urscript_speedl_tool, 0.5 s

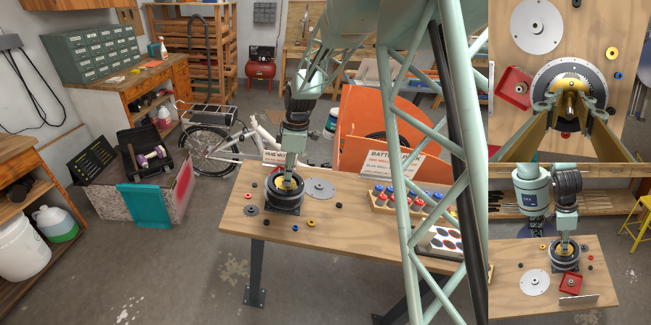R 177 596 682, 0 100 0, -21 0 -98, 29. Base. Camera 732, 0 60 80, 100 0 0

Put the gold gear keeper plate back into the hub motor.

speedl(in_tool([0.000, 0.001, 0.015, 0.01, 0.00, 0.00]), a=5)
rq_move(255)
set_base([0.000, 0.000, 0.000])
